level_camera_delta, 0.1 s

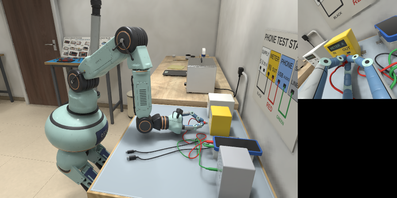R 222 437 772, 99 7 8, -2 86 -52, 3, tips 0 -10 147, 6 3 145, -9 7 146. Base. Camera 489, -1 38 93, 100 2 0

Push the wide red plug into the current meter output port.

R505500498500499498497t500508496i492496496m510493494
